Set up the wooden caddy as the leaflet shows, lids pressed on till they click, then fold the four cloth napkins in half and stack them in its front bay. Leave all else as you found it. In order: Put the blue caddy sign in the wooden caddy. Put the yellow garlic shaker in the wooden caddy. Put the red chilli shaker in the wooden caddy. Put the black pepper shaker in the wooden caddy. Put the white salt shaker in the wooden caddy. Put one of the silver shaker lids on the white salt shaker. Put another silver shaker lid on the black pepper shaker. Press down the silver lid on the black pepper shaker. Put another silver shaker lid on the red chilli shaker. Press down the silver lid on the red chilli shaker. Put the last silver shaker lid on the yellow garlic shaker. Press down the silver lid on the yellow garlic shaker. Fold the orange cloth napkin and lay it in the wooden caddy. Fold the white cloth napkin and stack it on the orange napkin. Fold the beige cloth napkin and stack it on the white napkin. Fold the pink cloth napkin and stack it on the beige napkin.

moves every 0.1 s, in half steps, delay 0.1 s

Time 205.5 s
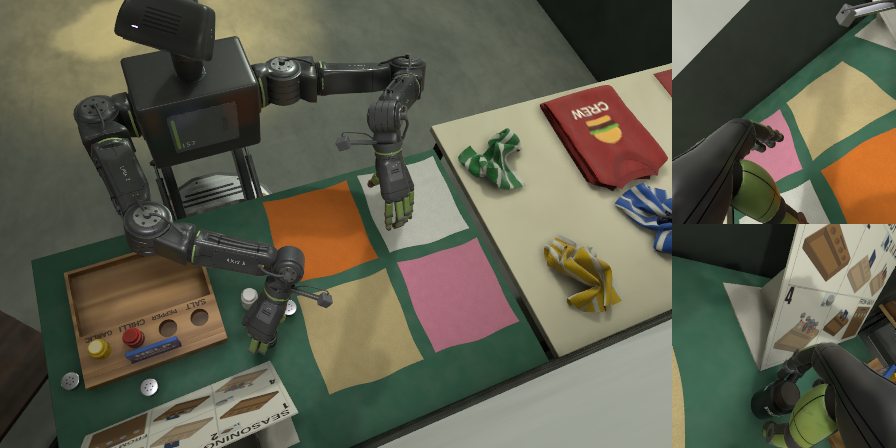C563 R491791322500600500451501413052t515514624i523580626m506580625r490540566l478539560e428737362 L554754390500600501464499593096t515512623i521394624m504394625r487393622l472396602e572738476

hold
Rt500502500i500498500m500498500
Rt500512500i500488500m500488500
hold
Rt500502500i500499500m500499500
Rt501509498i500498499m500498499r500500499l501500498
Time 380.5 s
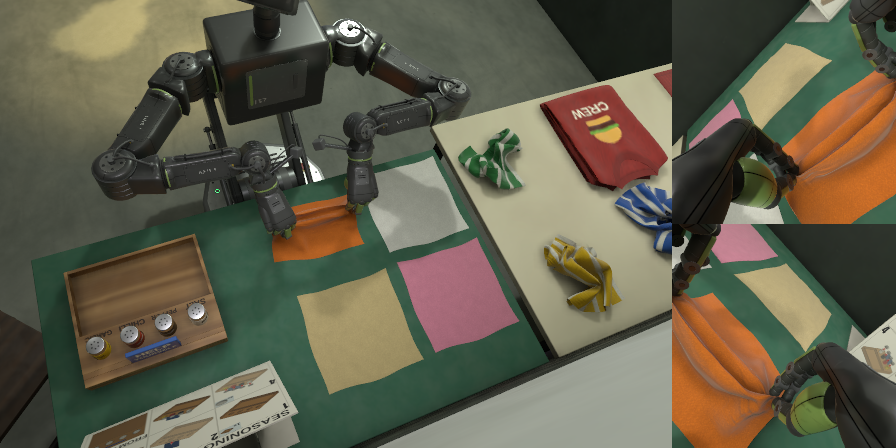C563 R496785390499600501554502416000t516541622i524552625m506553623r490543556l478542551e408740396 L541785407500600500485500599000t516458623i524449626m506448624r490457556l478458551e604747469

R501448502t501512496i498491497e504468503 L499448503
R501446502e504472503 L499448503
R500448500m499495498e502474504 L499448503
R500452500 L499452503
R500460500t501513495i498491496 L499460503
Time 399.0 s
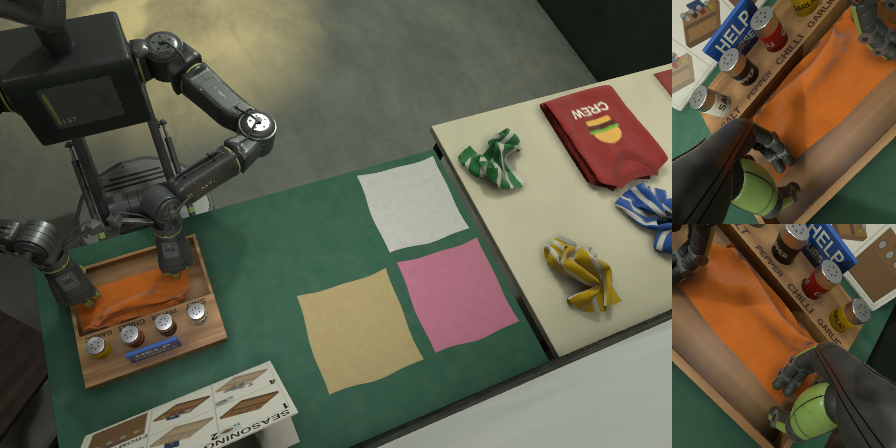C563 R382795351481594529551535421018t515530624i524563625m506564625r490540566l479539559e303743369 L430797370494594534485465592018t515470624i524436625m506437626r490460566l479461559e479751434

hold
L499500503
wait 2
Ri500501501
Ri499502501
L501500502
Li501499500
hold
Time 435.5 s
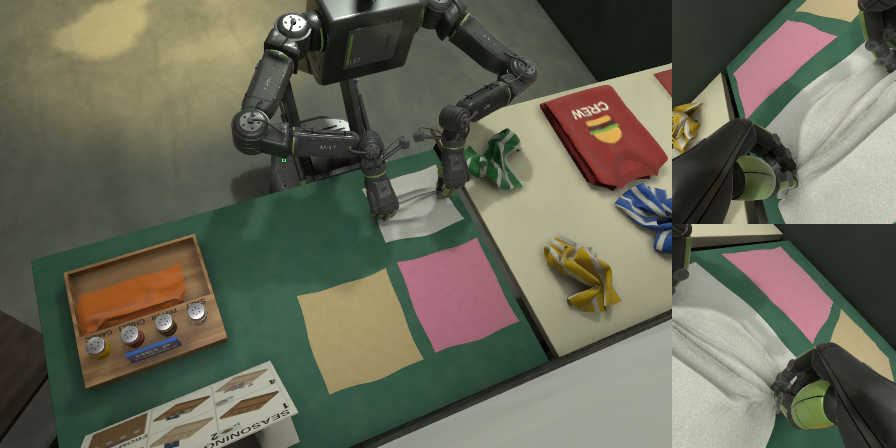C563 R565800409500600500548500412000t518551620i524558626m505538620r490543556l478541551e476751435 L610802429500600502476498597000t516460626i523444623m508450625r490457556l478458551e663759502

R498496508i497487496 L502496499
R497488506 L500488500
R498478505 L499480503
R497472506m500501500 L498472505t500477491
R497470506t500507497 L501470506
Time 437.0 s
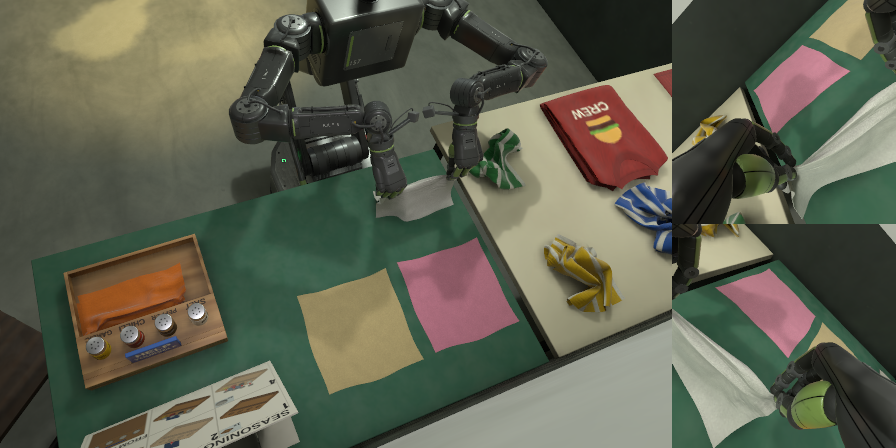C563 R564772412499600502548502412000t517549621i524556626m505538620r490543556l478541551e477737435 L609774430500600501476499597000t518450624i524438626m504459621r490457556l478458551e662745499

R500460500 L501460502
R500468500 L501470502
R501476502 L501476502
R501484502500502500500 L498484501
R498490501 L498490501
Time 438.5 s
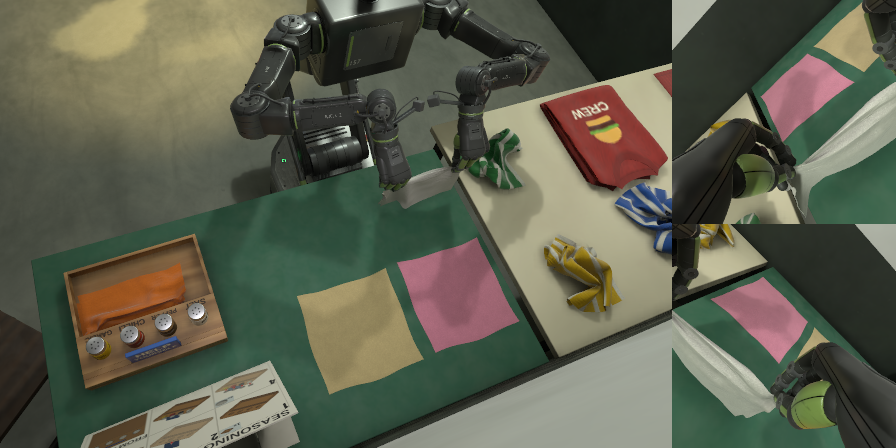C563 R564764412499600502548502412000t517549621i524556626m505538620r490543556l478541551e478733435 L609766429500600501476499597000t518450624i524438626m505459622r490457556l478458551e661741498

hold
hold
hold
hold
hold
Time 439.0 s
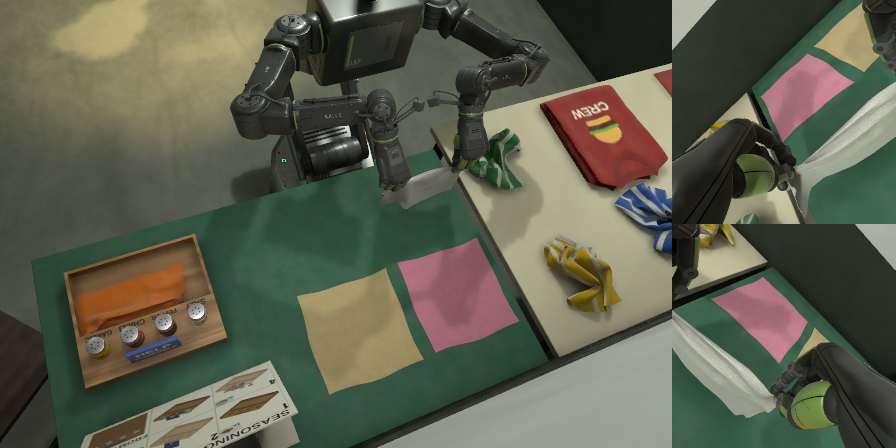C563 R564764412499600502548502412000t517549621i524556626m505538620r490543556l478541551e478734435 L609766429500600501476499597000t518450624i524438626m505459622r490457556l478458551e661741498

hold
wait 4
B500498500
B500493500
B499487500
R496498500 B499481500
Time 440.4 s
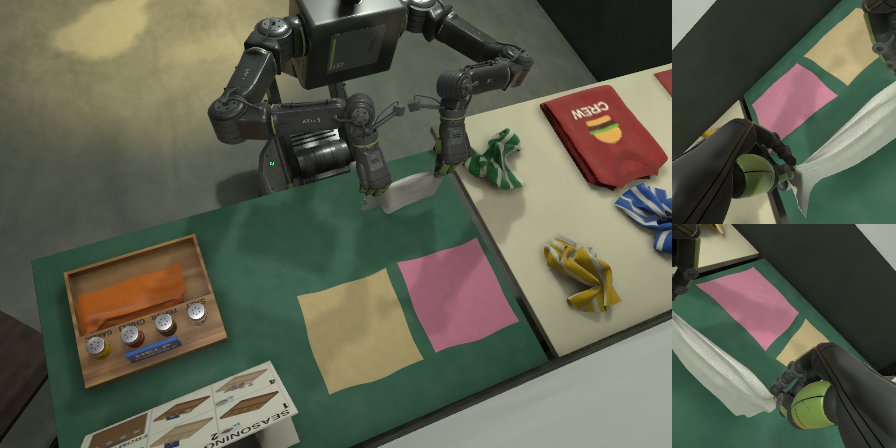C563 R546764406499600502548502412000t517549621i524556626m505538620r490543556l478541551e459733429 L591767423500600501476499597000t518450624i524438626m505459622r490457556l478458551e642741492

B498453499
B498449500
B498445500
B497442500
B497440500
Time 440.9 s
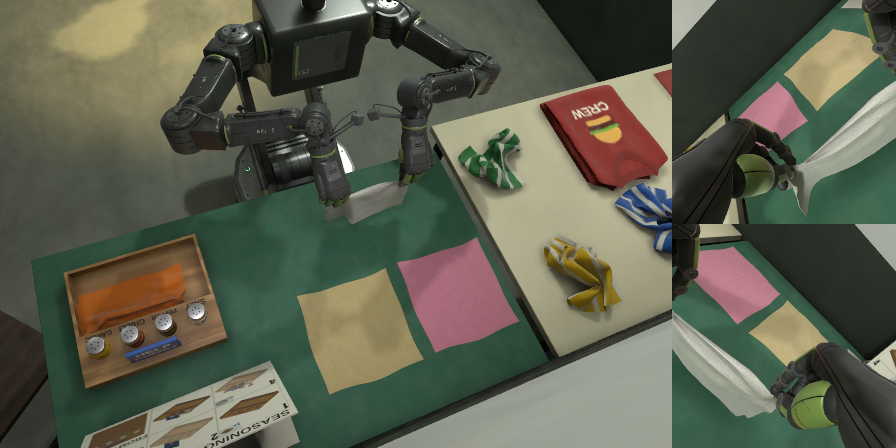C563 R521764397499600502548502412000t517549621i524556626m505538620r490543556l478541551e432733420 L566767415500600501476499597000t518450624i524438626m505459622r490457556l478458551e615741482

B497436499
B497435499
B497433500
B497432500
B497430500
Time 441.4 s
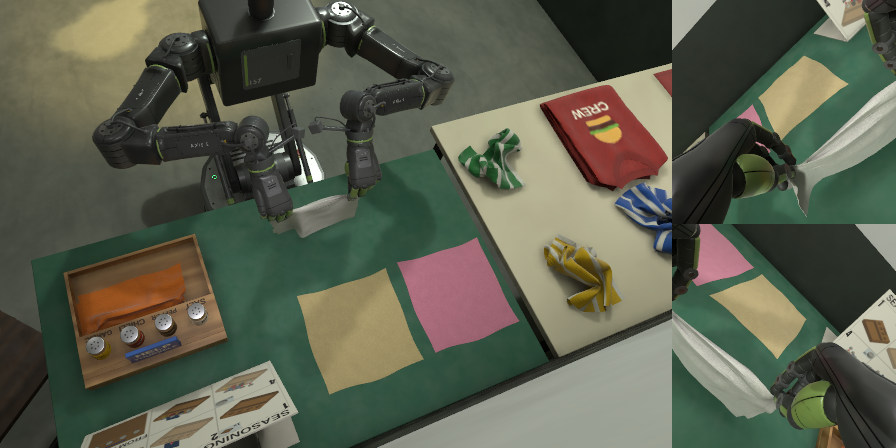C563 R483764385499600502547502412000t517549621i524556626m505538620r490543556l478541551e397733408 L529766402500600501476499597000t518450624i524438626m505459622r490457556l478458551e580741471

B497430499
B497431499
B497432500
B497433500
B497434500
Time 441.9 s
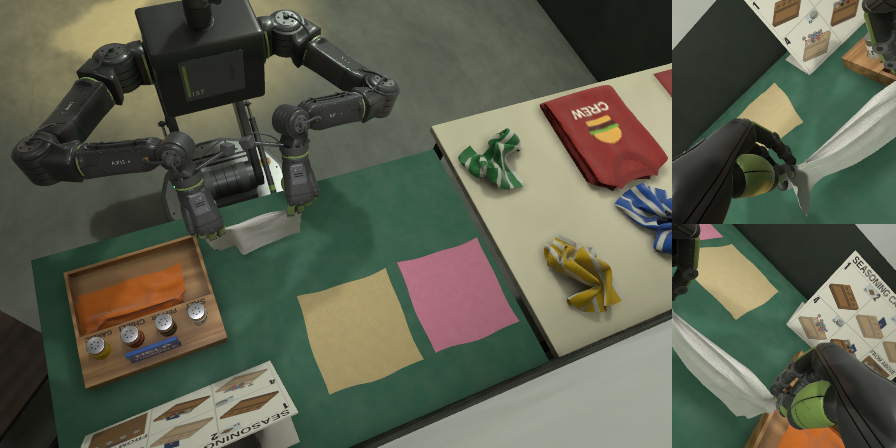C563 R450764373499600502547502412000t517549621i524556626m505538620r490543556l478541551e361733396 L495766391500600501476499597000t518450624i524438626m505459622r490457556l478458551e544741458

B497435500
B497438500
B497441499
B498444499
B498447500
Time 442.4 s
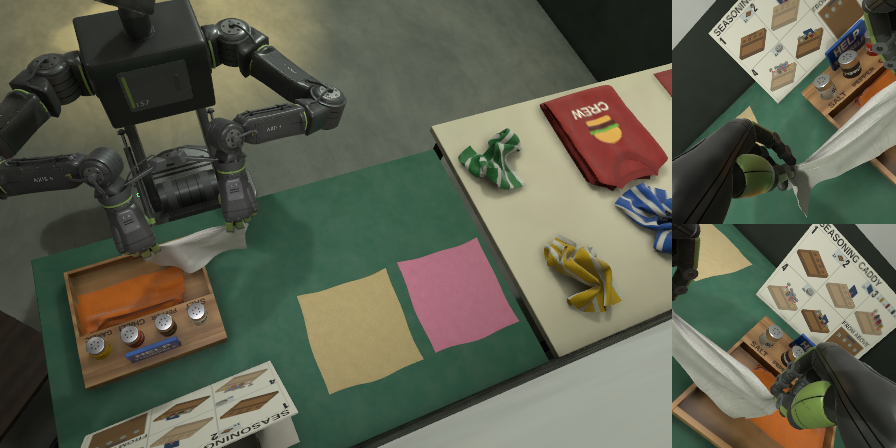C563 R417764362499600502547502412000t517549621i524556626m505538620r490543556l478541551e329733385 L462766380500600501476499597000t518450624i524438626m505459622r490457556l478458551e512741447

B498450500
B498455500
B498460500
B498464500
B499469500
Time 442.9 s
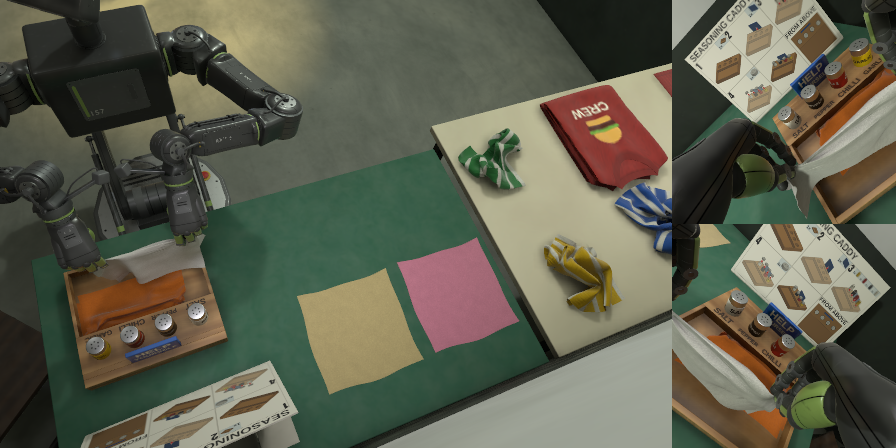C563 R393764354499600502547502412000t517549621i524556626m505538620r490543556l478541551e306733378 L438766372500600501476499597000t518450624i524438626m505459622r490457556l478458551e489741440

B499474499
B499479499
B499485500
B500490501
hold
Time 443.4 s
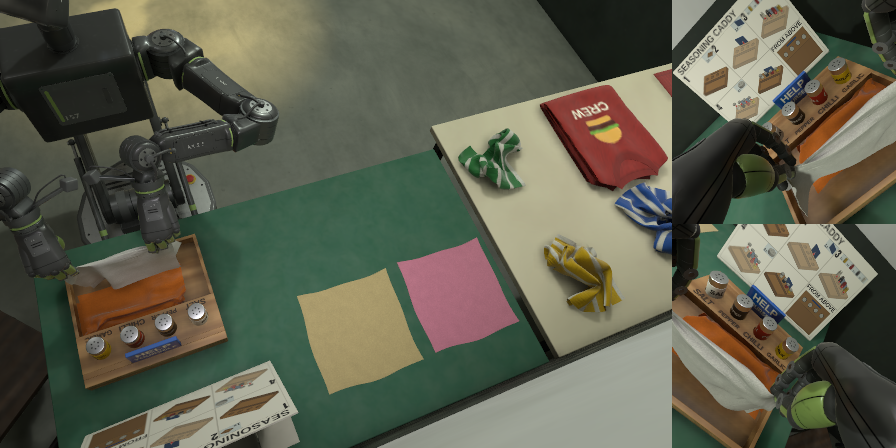C563 R381764350499600502547502412000t517549621i524556626m505538620r490543556l478541551e296733374 L427766368500600501476499597000t518450624i524438626m505459622r490457556l478458551e479741436

hold
hold
hold
hold
hold
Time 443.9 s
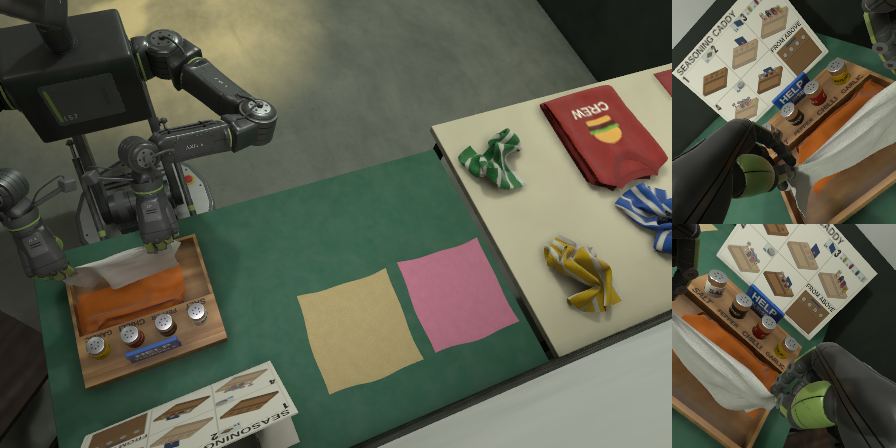C563 R382764350499600502547502412000t517549621i524556626m505538620r490543556l478541551e296733374 L427766368500600501476499597000t518450624i524438626m505459622r490457556l478458551e479741436

hold
hold
hold
hold
hold
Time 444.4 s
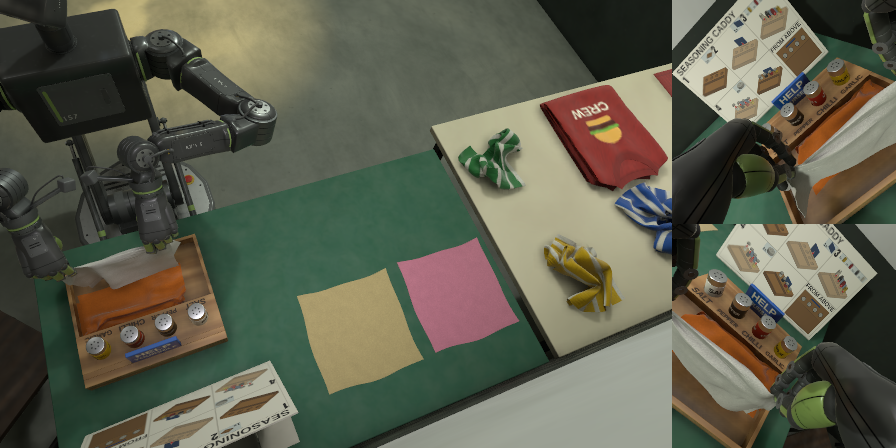C563 R382764350499600502547502412000t517549621i524556626m505538620r490543556l478541551e296733374 L427766368500600501476499597000t518450624i524438626m505459622r490457556l478458551e479741436

hold
hold
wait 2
R500498504 L500498504
R496498514 L494498515
R489498526 L488498525
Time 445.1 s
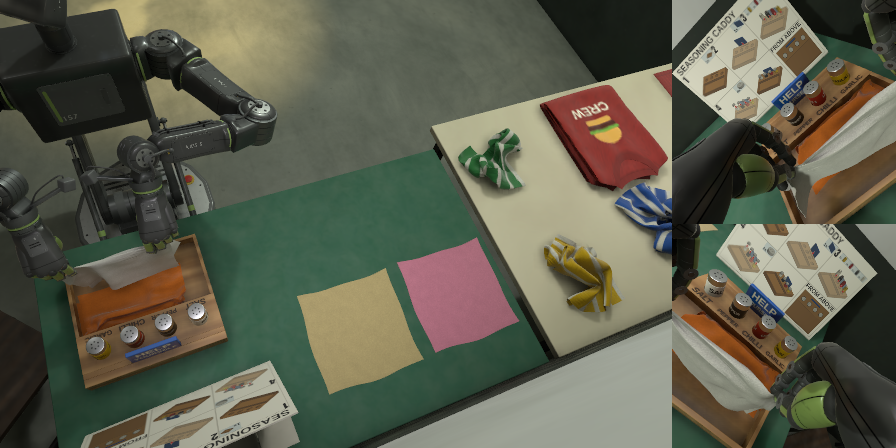C563 R381764352499600502547502412000t517549621i524556626m505538620r490543556l478541551e295733374 L426767369500600501476499597000t518450624i524438626m505459622r490457556l478458551e479741436

R484498536499500498500 L484498536
R480498547 L479498548498498501500
R481500552497500499500 L476500552
R479504553 L479502553
R480516555 L478512556499500498500
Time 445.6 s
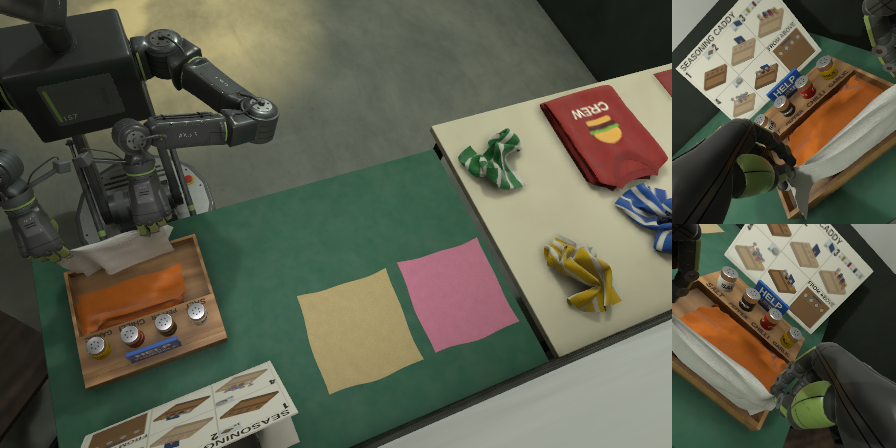C563 R376765363500600500547500412000t517549621i524556626m505538620r490543556l478541551e290734376 L421767381500600500475500597000t518450624i524438626m505459622r490457556l478458551e480741438

R481528552 L479524553
R489542534 L486540537
R497548511e491518500 L495548516
R507544487 L505546493
R513532470500498500500 L511534474e506516506
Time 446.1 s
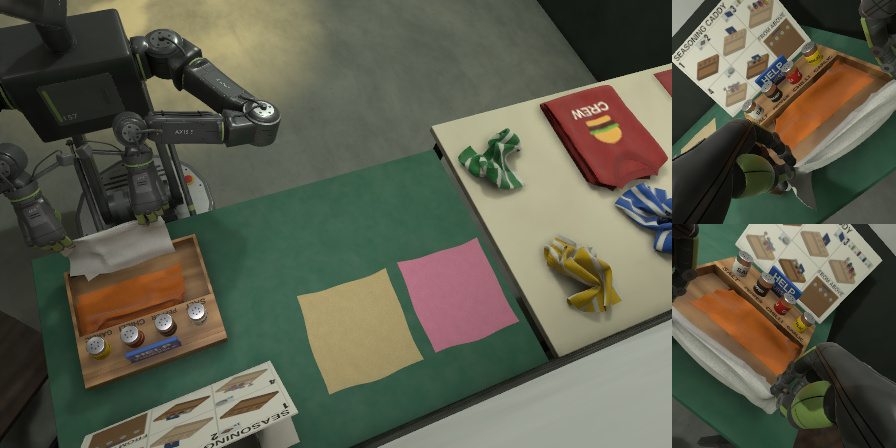C563 R374776369500600500547500412000t517549621i524556626m505538620r490543556l478541551e287738376 L418777388500600500475500597000t518450624i524438626m505459622r490457556l478458551e481747439

R517524456 L516524459
R519516448497500499500 L521518447498500501500
R521514447496500497500 L522516444496500500500
R520512450494500497500 L521512447495500498500
R520514450492500498500 L520512450492500498500
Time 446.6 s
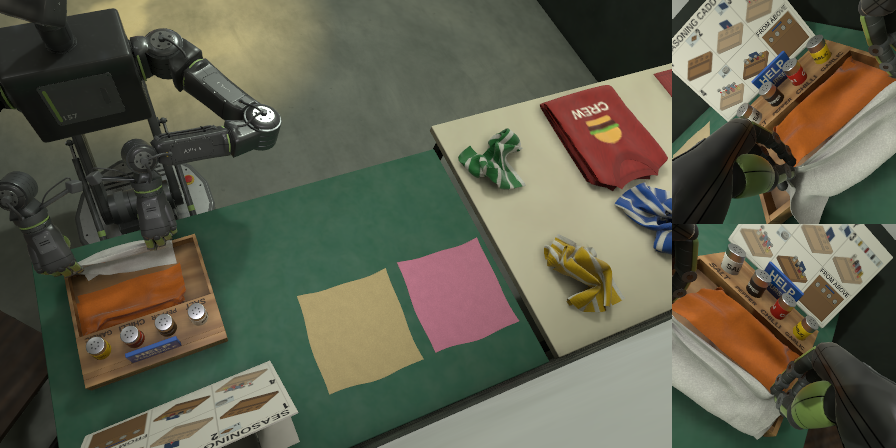C563 R380782353501600497548497412000t517549621i524556626m505538620r490543556l478541551e290742375 L424784372501600498475503597000t518450624i524438626m505459622r490457556l478458551e481750439

R519514451491500496500 L520514450490500499500
R519516451490500494500 L520516450490500499500
R520518453490500494500 L520516450489500497500e495510496
R520520453490500494500e513512495 L520518450486500496500e495508496
R518518454488500495500e511510496 L520516453487500498500e500506500
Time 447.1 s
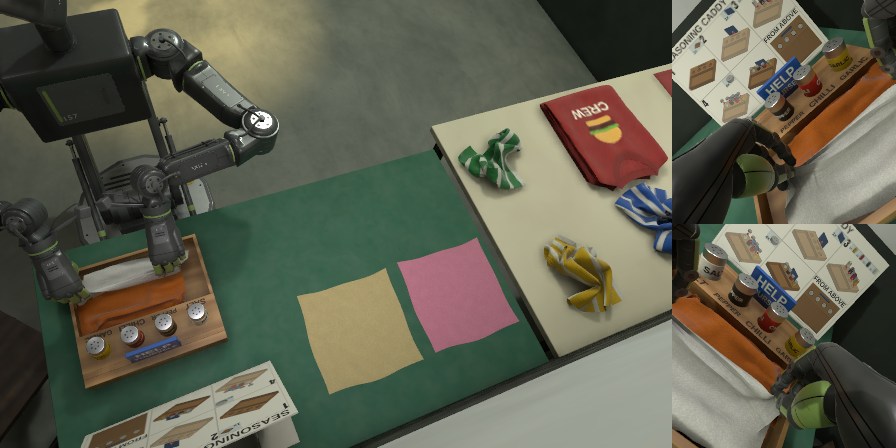C563 R385787341506599490547489413000t517549621i524556626m505538620r490543556l478541551e294746374 L430788359503599489476512596000t518450624i524438626m505459622r490457556l478458551e480753438

R517516456488500495500 L520516457487500498500e497516499
R515516462490500494500 L517516461489500497500
R512514468493500495500 L512514468490500499500
R508508477494500497500 L508510477493500499500
R504504491 L506504490
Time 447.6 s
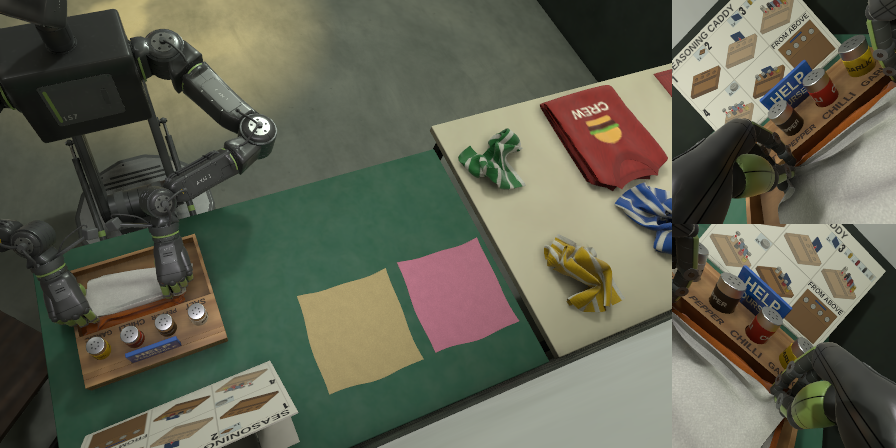C563 R390791330510598482547479414000t517549621i524556626m505538620r490543556l478541551e297750373 L434793348505598480476520595000t518449624i524438626m505459622r490457556l478458551e479757437

hold
hold
hold
hold
R501500502 L499502503
R501502502t500507497 L500506504t499484493
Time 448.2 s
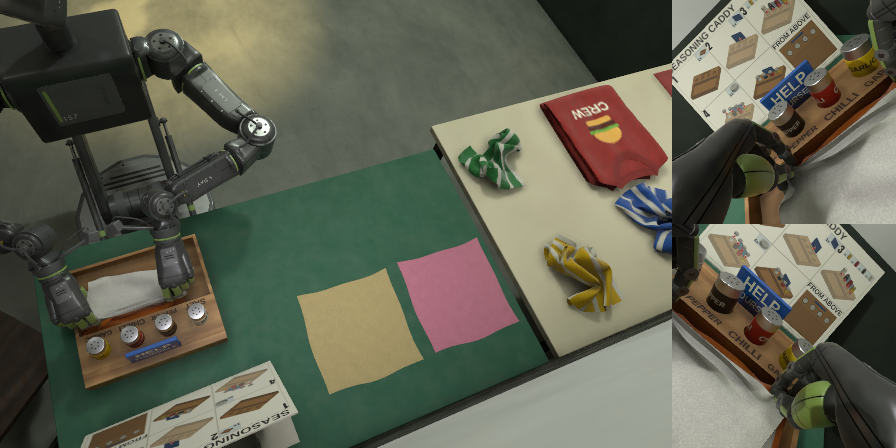C563 R390792330510598481546479414000t517549621i524556626m505538620r490543556l478541551e297750373 L434794348505598480476521595000t518449624i524438626m505459622r490457556l478458551e479757437

R500502504t500501499i499493497m501506502r500499502l500499501 L498504505t499492497i498507498m501496501r500501502l500501501
R498502508t499490502i500501498m501515504r500498506l501498506 L498500508500498500500t498508500i499503499m501486503r500501504l500501503
Rt498482503i500507499m501521504r500497506l501498505 L498500508t498515500i499499499m501480503r500503507l501503506
R498498505t498480504i499508500m501518504r500499507l500499503 L497498506t497519501i499499500m501477505r500502507l501502507
R498496505t498487503i500506501m501515504l500500502 Lt495524502m501477506r500501505
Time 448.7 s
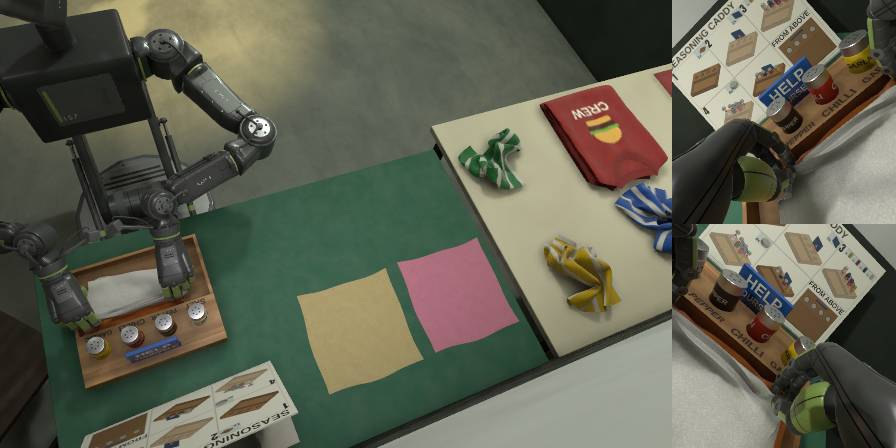C563 R389793330510598481546479414009t516534623i524561625m506556624r490540563l479539556e297751373 L434794349505598480475521595005t518460623i524436625m506443624r490460563l479461557e479758437

R499494503t499496501m500507502r500501503 L499494503t497514501m501489502
R499486503r500500502l500500502 L499488503t499504500m500499500r500500502
R500478504503500501500l500500502 L500480504t500498500m500503500
R501470506506498503500 L506470511505504502500
R503464510513494507500 L511464517515506503500m500502500
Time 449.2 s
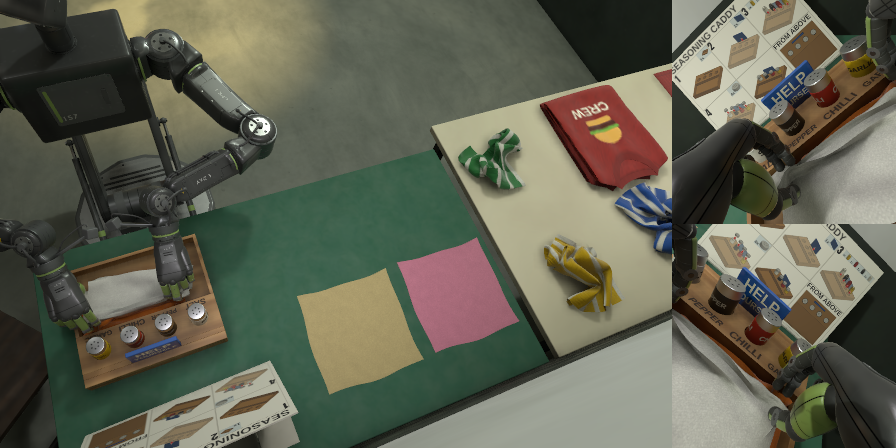C563 R389788332508599485548483414018t515530624i524563626m506563626r490540566l478539559e297749373 L434790351504598483477517596020t515470624i523436626m506436626r490460566l479461559e479756437

R501462522519492510500 L512460525521506505500t500499500
R496462530523494512500 L505462534523508505500
R493468533524496514500 L498470538528506505500e502468499
R492478534521496513500 L494478535526504506500e497474495
R495488523514498508500 L495488523515502503500e498484496
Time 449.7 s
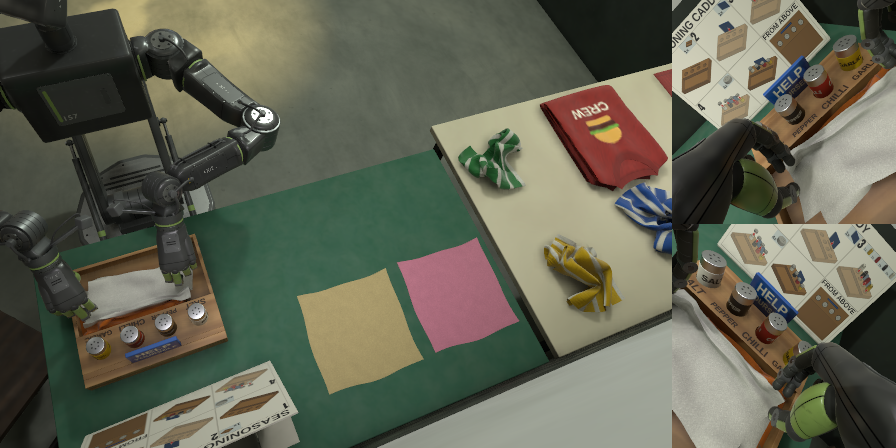C563 R388781340498600504553504415018t515530624i524563626m506563626r490540566l478539559e301741372 L435782359499600504481496598019t515470624i523436626m506437626r490460566l479461559e480748438

Re504490500
L499498503502500499500
hold
R497500504t500506500i500494500m500495500 Lt500496500i500506500m500506500
R497500511504498503500 L504500507504500500500
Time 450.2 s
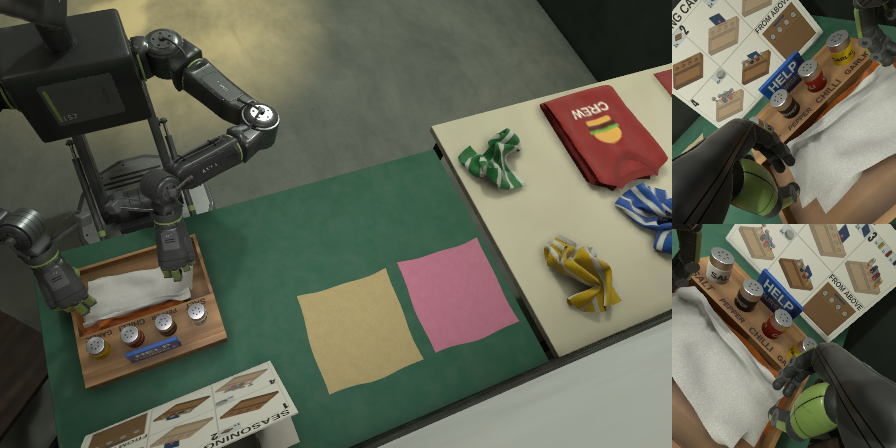C563 R387780341496600507553508416012t515533625i524561626m506561626r490540566l478539559e301740372 L434782360499600507482493598014t515468624i524439626m506440626r490460566l479461559e480747438

R495502523508498507500t500505500i500495500m500495500 L509504511512500500500t500496500i500506500
R493508533515500510500t501505499i499497499m500497499r500500499 L515508515518500499500t500499500i500502499m500501499
R492514539518500513500t500501500i500499500m500499500r499500500 L515514519524500498500t500494499i500504499m500503499r500500499
R491520537522500515500 L515520519529500498500t500498500i501500500m500501500r499500500
R492524534525500516500 L513524516529500498500t500496499i500502500m500502500r500500499
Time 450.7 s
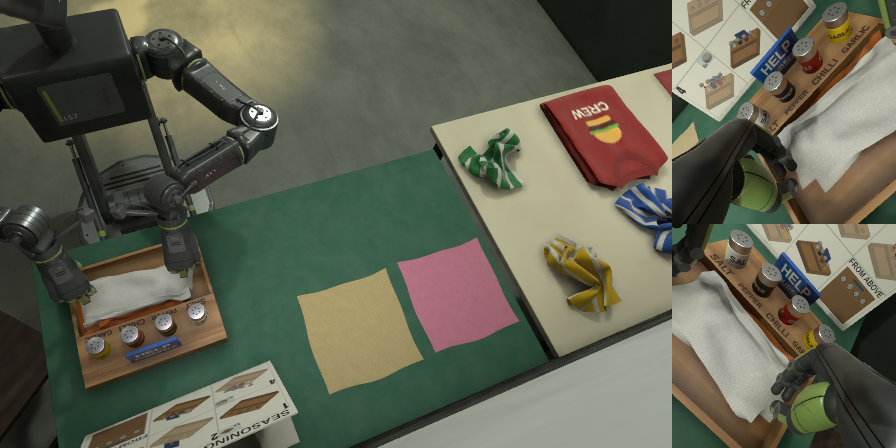C563 R385784350485596523552527419005t515537624i524557626m506557626r490540566l478539559e303740372 L438786365500596528481472594004t515463624i524444625m506444625r490460566l479461559e479746436

R495528528525498516500 L510528510530500497500t500501500i500499500m500499500r500500501
R497532520522498515500r501500500 L507530508529500498500
R495534512514500508500 L503532505516500500500t500501501
R496532509 L501532506504500500500
R497528506 L500526504
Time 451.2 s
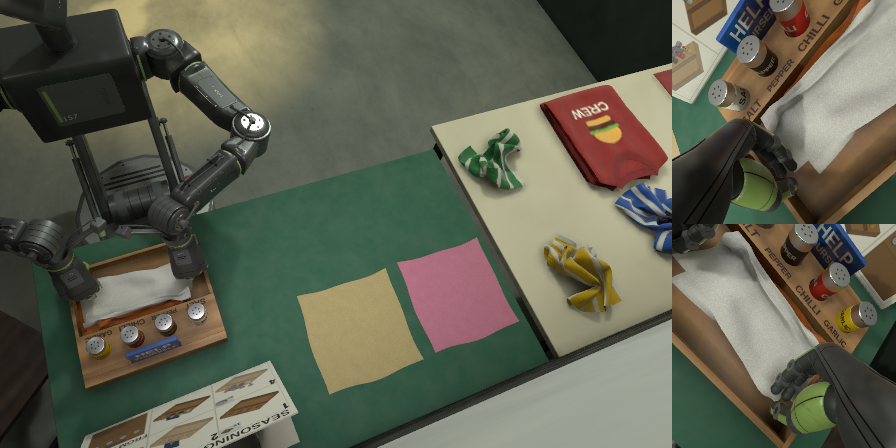C563 R384793355477591535549542424006t515537625i524557626m506557626r490540566l478539559e307744371 L440794367500590543481457588005t515463624i524444625m506443625r490460567l479461559e475749432

R499520503 L499520503
R501510502 L501512502
hold
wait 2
R499500503 L498500501
R497504504 L499504503
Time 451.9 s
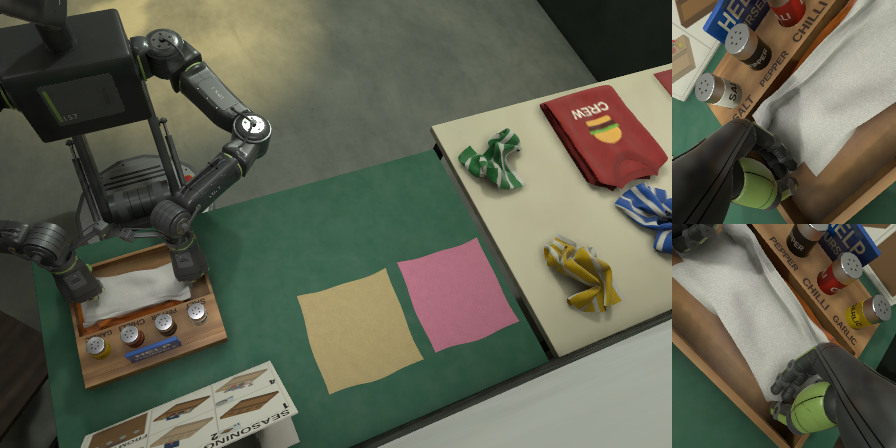C563 R384796355477591535549542424005t515537625i524557626m506557626r490540566l478539559e307746371 L440798367501590543481458589005t515463625i524444625m506443625r490460567l479461559e476751433

R497506504 L500506504
Ri500501500 L500504504
R496504502 L497504504i500498501
R496504500i500502500 L496502505
R494502497i500503501 L492502507i501496502
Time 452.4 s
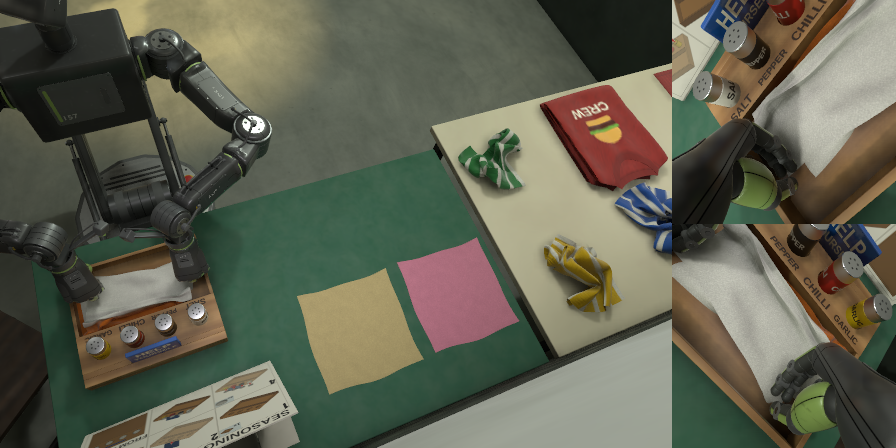C563 R383796355477591535549542424004t515537625i523555625m506556625r490540566l478539559e307746371 L440798368500590543481458589004t515463625i523446624m506443625r490460567l479461559e476751433

R492502493 L491502509
R491504491i501504501m501502501 L488502511i501495502
R490504490i501504501 L485502510i501494502
R489504488m501503501 L485502510
R488504486i501505502 L485502510i502493502
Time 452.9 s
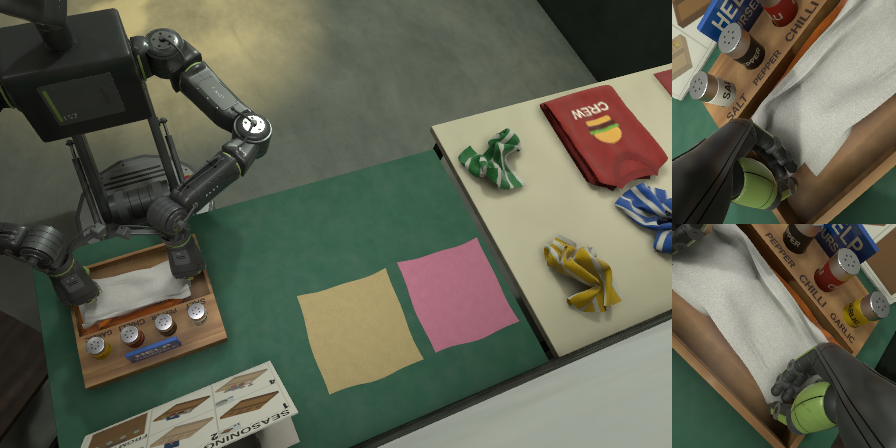C563 R382796352477591535550542424003t515537625i523555624m507555625r490540566l478539559e306746371 L437798370501590543481458589004t515463625i523446625m506443625r490460567l479461559e476751433

R489506488 L487502509
R491506491m500504502 L489502509
R492504493i501506502 L490502508i501493501
R493504495i501507502m499505502 L491502505
hold
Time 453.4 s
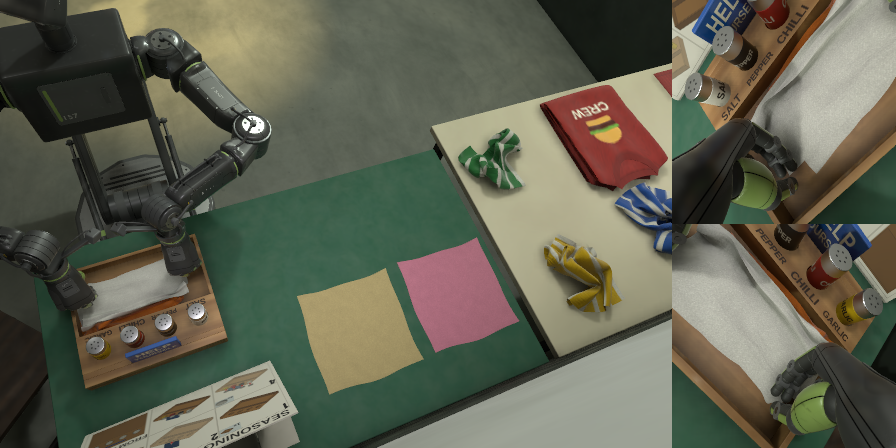C563 R380796350477591535550542424004t515537625i523555625m506556625r490540566l478539559e305746371 L434798371501590543481458589005t515463625i524443625m506443625r490460567l479461559e476752433

Ri501507502
Rm500505502
Ri502508502
Li502495502
hold
Rm501505502
L496498502
Ri501508503 L496490502
L496484502502500499500
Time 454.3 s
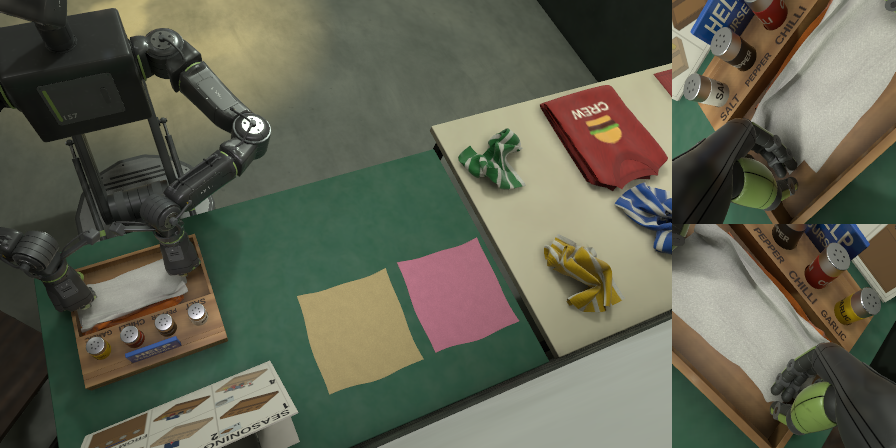C563 R380796350477591535550542424005t515537625i524556625m506557625r490540566l478539559e305746371 L434797371500590543481458589006t515463625i525441626m506443625r490460567l479461559e475751432

L494482501503500501500i500499500
Ri502509502 L483486502505500502500i499504499
Rm500504502 L465492503507500501500
L459498504507500501500i499504499
Ri502510502 L463506504
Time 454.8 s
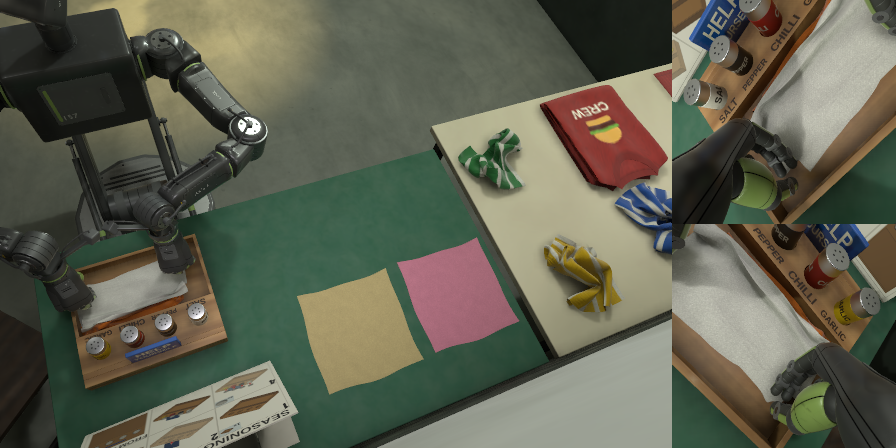C563 R380796350477591535550542424005t515537625i524556625m506557625r490540566l478539559e305746371 L429795372500588547481454587006t515463625i524442626m506443625r490460567l479461559e471750429

L477514504
R498508501 L490516503
R498508501501500502500m500504502 L498512501
Ri501509502
hold
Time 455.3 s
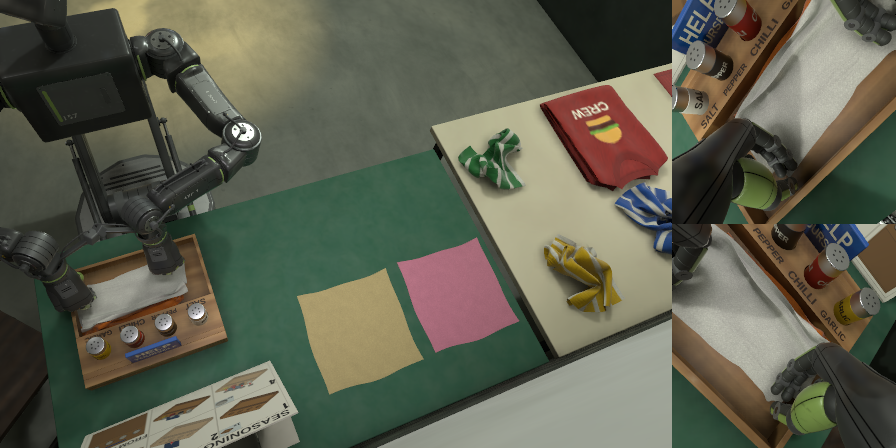C563 R380796350477591535550542424005t515537625i524557625m506557625r490540566l478539559e305746371 L425798372500588548481453586005t515463625i524444625m506443625r490460567l479461559e470752428

hold
L499502503i500499500
L499504503
Ri502509503
L502502504
L505502502i500497501m500500501
L508502502
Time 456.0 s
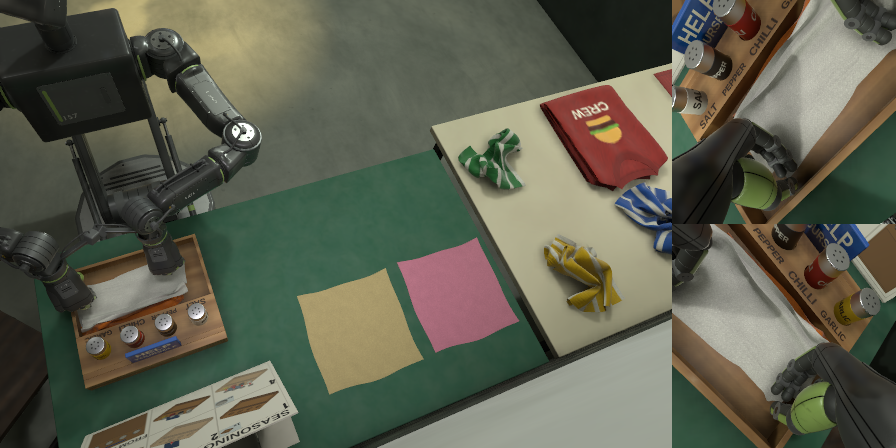C563 R380796350477591535550542424005t515537625i524557626m506557626r490540566l478539559e305746371 L425798372500588548482453586004t515463625i523445625m506444625r490460567l479461559e470752428

L511504503m500499501
Rm501503502 L514504504i501496502
L516502505
Ri502509502 L518502504i501495502
Rm500503501 L518504504
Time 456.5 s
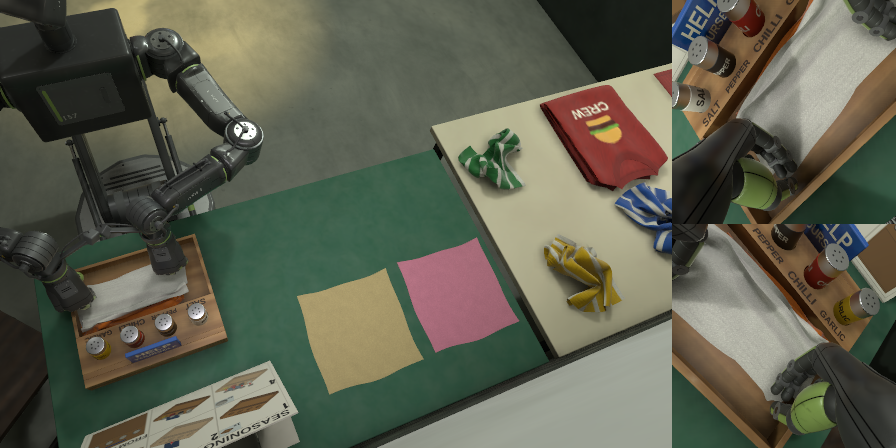C563 R380796350477591535550542424005t515537625i524557626m507557626r490540566l478539559e305746371 L427798372500588547482453586004t515463625i523445625m506444625r490460567l479461559e472752429

L516504505i501494501m500499500
L516502505
L515502503
L514502504i500494502m500499500
Rm500504501
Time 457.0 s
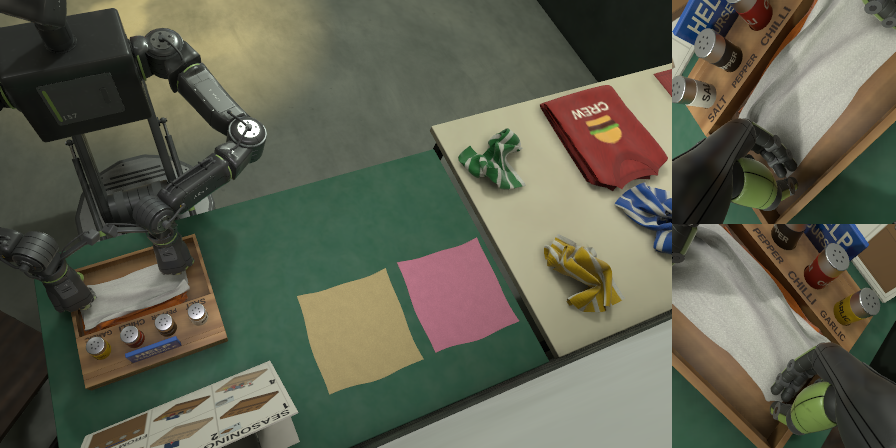C563 R380796350477591535550542424005t515537625i524556625m507557626r490540566l478539559e305746371 L431798373499588548482453586005t515463625i524444625m506443625r490460567l479461559e473752431

L506504503
Li501494502
Lm500501500
hold
Rm499503501
R496502502 L504498503
R496492502 L504486503
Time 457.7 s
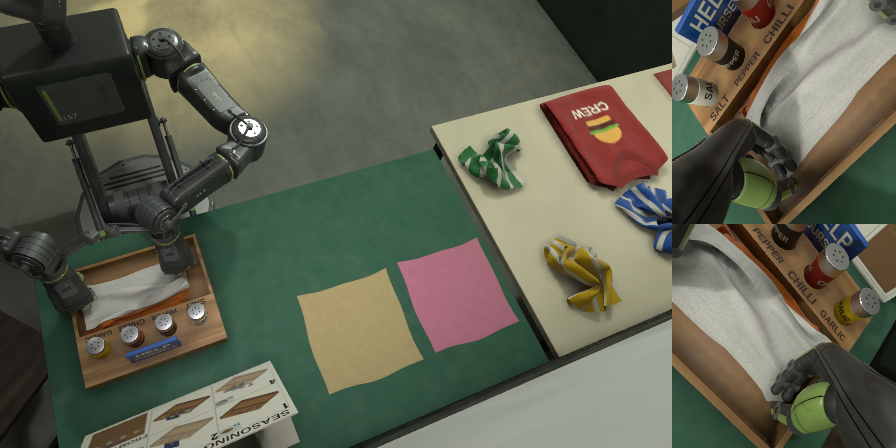C563 R380796350477591535550542424006t515537625i524557626m506558625r490540566l478539559e305746371 L431798373499588548482453586005t515463625i524443626m506443625r490460567l479461559e474752431

R499478503497502499500t500488500i500522501m500515501 L504472500495498498500t500511500i501481501m500488500
R502466504490502494500i499523499m500514500 L504462498486498499500t500513500i500484499m500487500
R504458503484502491500i499510498m501508499 L502458499478498501500i499494499
R505456502480504488500t500496500i499495499m501500499 L501460497471496502500i499502499
R508458502476506486500t500489500i500499500m500507500 L501460497470496499500t500508499i500497499m500492500
